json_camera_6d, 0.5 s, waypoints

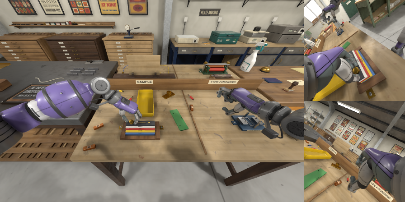R 306 8 457, -26 21 94, -33 -94 12, 28, tips 16 17 107, 16 76 108, 6 43 74, -10 40 66. L -106 100 514, -2 75 66, -100 -4 1, 28, tips 14 -25 124, 24 -68 126, 6 -69 126, -10 -41 62. Base. Head 0 42. Camera 1364, 0 -74 -67
{"right": {"position": [0.306, 0.008, 0.457], "rotation": [-0.909, 0.277, -0.311, -0.327, -0.937, 0.123], "gripper": 0.028, "thumb": [0.016, 0.017, 0.107], "index": [0.016, 0.076, 0.108], "middle": [0.006, 0.043, 0.074], "ring": [-0.010, 0.040, 0.066]}, "left": {"position": [-0.106, 0.100, 0.514], "rotation": [-0.035, 0.661, -0.750, -0.999, -0.038, 0.013], "gripper": 0.028, "thumb": [0.014, -0.025, 0.124], "index": [0.024, -0.068, 0.126], "middle": [0.006, -0.069, 0.126], "ring": [-0.010, -0.041, 0.062]}, "base": [0.000, 0.000, 0.000], "head": [-0.001, 0.732]}

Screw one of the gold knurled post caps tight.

{"right": {"position": [0.306, 0.008, 0.457], "rotation": [-0.909, 0.277, -0.310, -0.327, -0.937, 0.123], "gripper": 0.028, "thumb": [0.016, 0.017, 0.107], "index": [0.016, 0.077, 0.108], "middle": [0.006, 0.043, 0.074], "ring": [-0.010, 0.040, 0.065]}, "left": {"position": [-0.104, 0.099, 0.515], "rotation": [0.790, 0.410, -0.455, -0.613, 0.522, -0.594], "gripper": 0.028, "thumb": [0.014, -0.025, 0.124], "index": [0.024, -0.068, 0.126], "middle": [0.006, -0.068, 0.126], "ring": [-0.010, -0.041, 0.065]}, "base": [0.000, 0.000, 0.000], "head": [-0.002, 0.731]}
